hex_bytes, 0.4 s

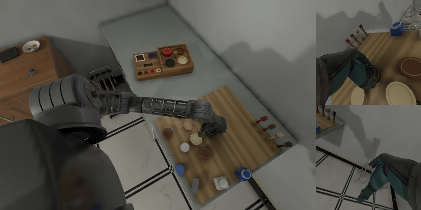R 341 572 -440, 0 100 0, 95 0 31, 96, tips 15 -12 123, 21 106 124, 4 106 125, -13 107 122. L 275 695 197, 1 100 1, -100 1 4, 51, tips 15 -12 125, 24 -78 125, 6 -79 125, -10 -42 56. Base. Head 72 64. Camera 1501, 0 90 44, 100 0 0

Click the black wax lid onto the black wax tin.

80080080080080080000080080080080080080080080080080080080080180981B8008008009EF800800800800800800800800800800800800800800800800800
